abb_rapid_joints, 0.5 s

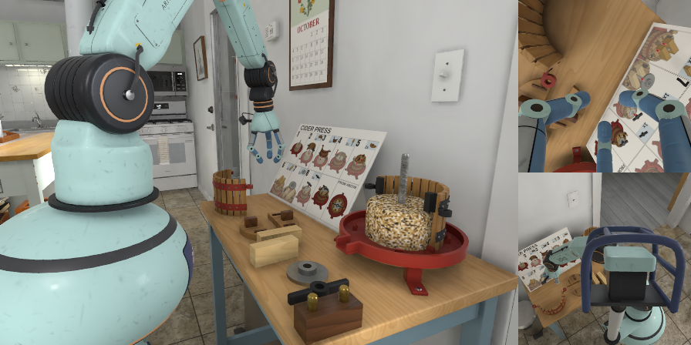R joints -38 29 107 -4 32 41, 415 321 180, 13 10 -99, 99 0 13, 40, tips 0 -28 146, 24 14 147, -24 14 146. Torso joints 320. Base. Camera 42 -555 351, 35 91 -22, 93 -37 -2
MoveAbsJ [-37.6,29.2,106.6,-4.4,31.5,40.6], vmax, fine, tool0;
g_MoveTo 39.6;
Set_thumb [0.0,-27.6,146.3];
Set_index [24.3,13.9,146.7];
Set_middle [-24.2,13.7,146.5];
Set_torso [320.4];
Set_base [0.0,0.0,0.0];

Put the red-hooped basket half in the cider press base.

MoveAbsJ [-46.1,38.1,93.7,-4.0,45.7,48.6], vmax, fine, tool0;
g_MoveTo 39.4;
Set_index [24.3,14.0,146.6];
Set_middle [-23.8,14.1,146.4];
